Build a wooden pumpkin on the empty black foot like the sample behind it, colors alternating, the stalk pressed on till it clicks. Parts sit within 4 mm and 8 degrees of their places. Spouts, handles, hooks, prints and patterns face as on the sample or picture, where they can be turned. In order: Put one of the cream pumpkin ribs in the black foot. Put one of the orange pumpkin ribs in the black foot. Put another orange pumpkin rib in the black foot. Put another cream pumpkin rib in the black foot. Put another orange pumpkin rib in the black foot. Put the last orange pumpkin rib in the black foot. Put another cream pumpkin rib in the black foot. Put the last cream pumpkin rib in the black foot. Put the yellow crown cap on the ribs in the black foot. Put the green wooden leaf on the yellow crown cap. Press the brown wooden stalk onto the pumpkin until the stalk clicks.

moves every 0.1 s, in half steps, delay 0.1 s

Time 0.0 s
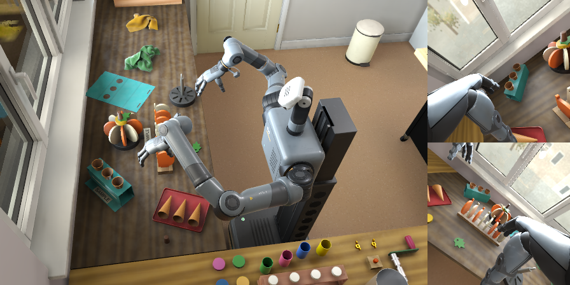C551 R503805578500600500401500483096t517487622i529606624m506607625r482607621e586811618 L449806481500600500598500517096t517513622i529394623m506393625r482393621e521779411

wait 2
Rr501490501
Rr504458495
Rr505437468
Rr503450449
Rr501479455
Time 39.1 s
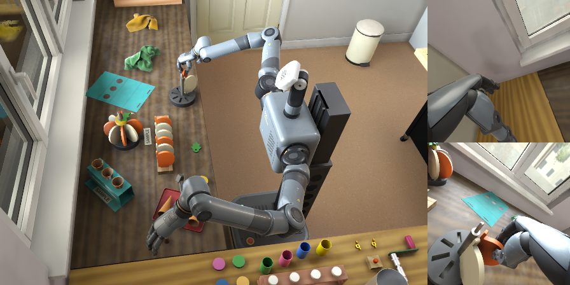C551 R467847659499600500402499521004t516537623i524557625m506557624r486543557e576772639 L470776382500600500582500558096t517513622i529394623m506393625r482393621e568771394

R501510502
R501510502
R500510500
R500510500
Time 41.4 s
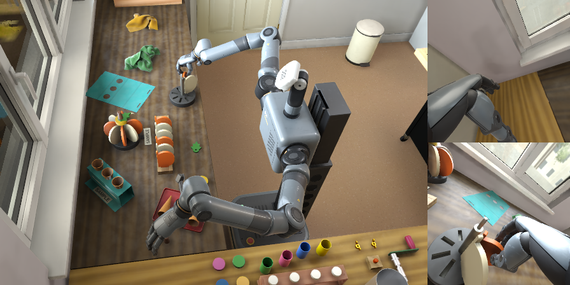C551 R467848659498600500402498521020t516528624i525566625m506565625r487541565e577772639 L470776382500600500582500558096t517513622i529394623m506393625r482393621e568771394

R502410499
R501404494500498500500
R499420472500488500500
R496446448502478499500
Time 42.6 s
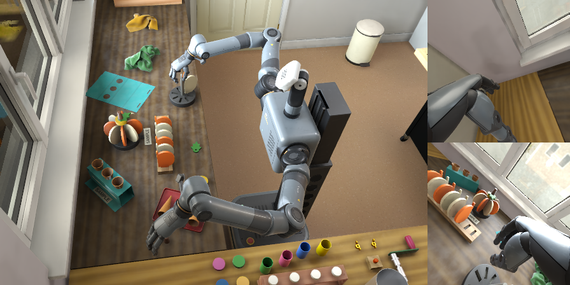C551 R463827614499600500408499461020t516528624i525566625m506565625r487540566e572772639 L470776382500600500582500558096t517513622i529394623m506393625r482393621e568771394

R492510389500458500500
R492510389498458501500t500499500m500501500
R491512388497456499500
R490512389499456498500
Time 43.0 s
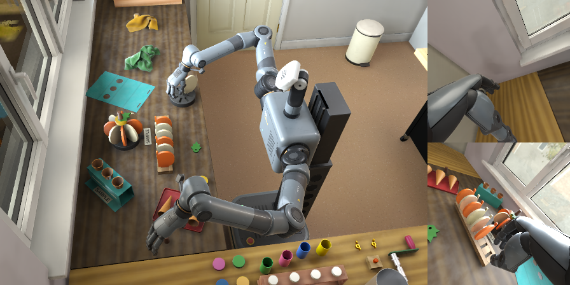C551 R461829589499600499426499433021t516528624i525566625m506566625r487540566e558768638 L470776382500600500582500558096t517513622i529394623m506393625r482393621e568771394

R490510389500456500500
R490510389500456500500
R491510388498456501500e413476458
R492510389498458501500
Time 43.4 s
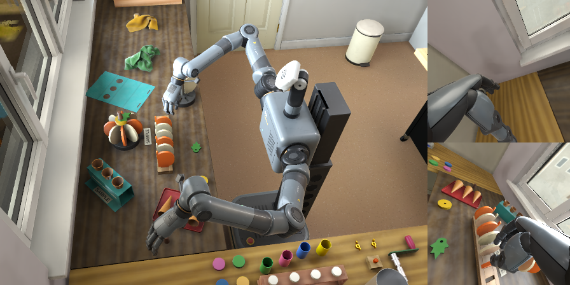C551 R458831565500600500453500412022t516527624i525566625m506566625r487540566e539764631 L470776382500600500582500558096t517513622i529394623m506393625r482393621e568771394

R490508389498458501500
R492512389500456500500
R492510389500456500500e416502430
R491510390498458501500e421506422
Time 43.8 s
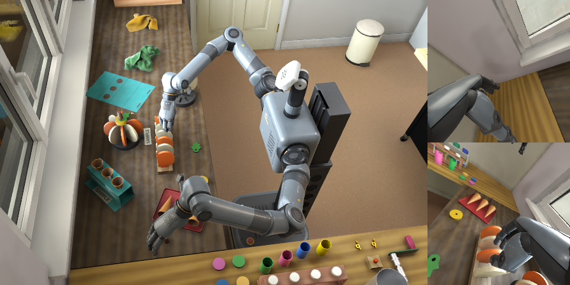C551 R456834540500600500485500401022t516527624i525566625m506566625r487540566e520762617 L470776382500600500582500558096t517513622i529394623m506393625r482393621e568771394

R493514401498462501500
R494520419498468501500
R497522450498480501500
R499518479
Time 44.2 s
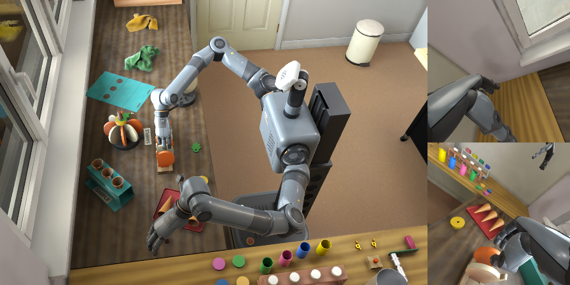C551 R454838520500600500513500401022t516527624i525566625m506566625r487540566e507767603 L470776382500600500582500558096t517513622i529394623m506393625r482393621e568771394

R500510496500498500500
hold
hold
hold
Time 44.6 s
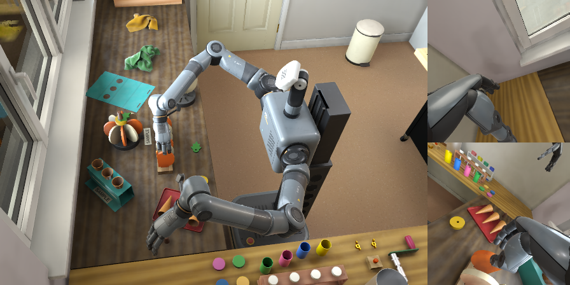C551 R454839518500600500515500401022t516527624i525566625m506566625r487540566e506768602 L470776382500600500582500558096t517513622i529394623m506393625r482393621e568771394

R498504501501500502500
R497510502502498503500
R495518503
R495526503503498501500
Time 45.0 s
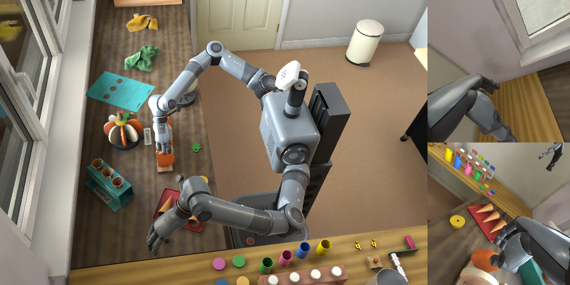C551 R453841519499600501515501401022t516527624i525566625m506566625r487540566e506768602 L470776382500600500582500558096t517513622i529394623m506393625r482393621e568771394

R497532502e495506492
R498534501t501503500i500495500m500497500
R500528500t501506500i499493500m500494500
R500522500i499493500
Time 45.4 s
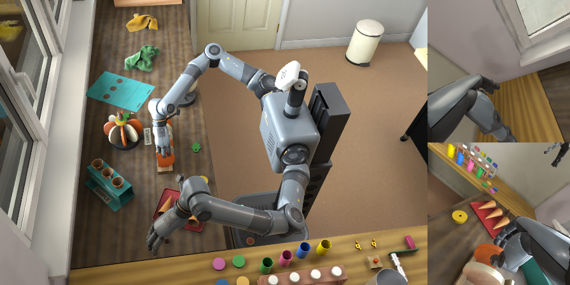C551 R452849519499600502516502401016t517530624i525562625m506563625r487540566e505771600 L470776382500600500582500558096t517513622i529394623m506393625r482393621e568771394

Rt500505500i499493499m500494500
R500502500t500504500i499493499m500494500
Rt499500500i500498500m500494500
Rt500502499i500498499m500499499
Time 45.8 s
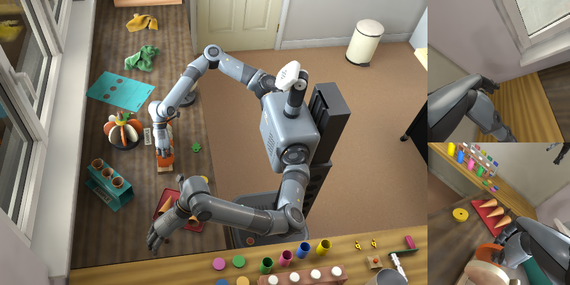C551 R452850519499600502516502401008t517533624i524556625m506557625r487540566e504771600 L470776382500600500582500558096t517513622i529394623m506393625r482393621e568771394

Rt502516495i499492497m500494497r500500499
Rt504530488i499486494m500489493r500500497
Rt505537481i498481491m500483490
Rt505536482r500500497
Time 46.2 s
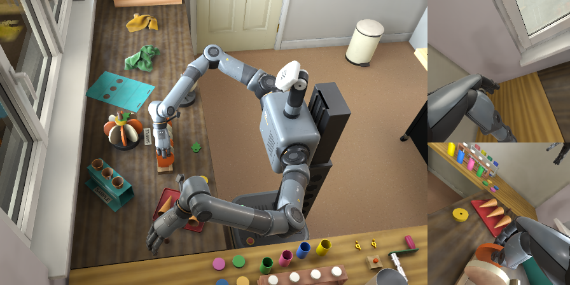C551 R452850519499600502516502401005t517535623i524556625m506556624r487540565e504771600 L470776382500600500582500558096t517513622i529394623m506393625r482393621e568771394

Ri498480491r500500497
Rr500500497
R501498502r500500497
hold
